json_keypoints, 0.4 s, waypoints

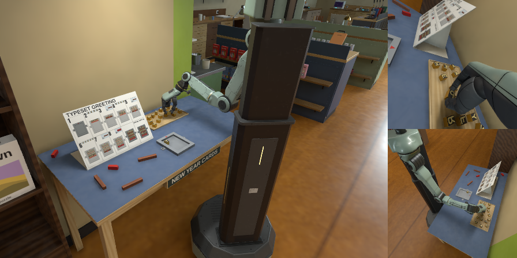R 429 426 65, 0 4 -100, -11 99 4, 9, tips 19 36 148, 21 75 150, 8 53 82, -13 48 73. Base. Camera -1082 460 835, 85 -12 -51, -11 -99 4
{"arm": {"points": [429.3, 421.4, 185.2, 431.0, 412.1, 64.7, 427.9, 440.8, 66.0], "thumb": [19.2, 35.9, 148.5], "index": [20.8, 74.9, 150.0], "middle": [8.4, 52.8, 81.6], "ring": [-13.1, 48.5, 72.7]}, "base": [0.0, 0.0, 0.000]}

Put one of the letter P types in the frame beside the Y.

{"arm": {"points": [343.2, 423.0, 186.1, 341.9, 418.1, 65.8, 345.5, 437.8, 66.7], "thumb": [20.5, 49.7, 144.7], "index": [22.6, 61.9, 145.8], "middle": [8.4, 52.8, 77.3], "ring": [-13.2, 50.3, 68.2]}, "base": [-0.3, 0.0, 0.000]}
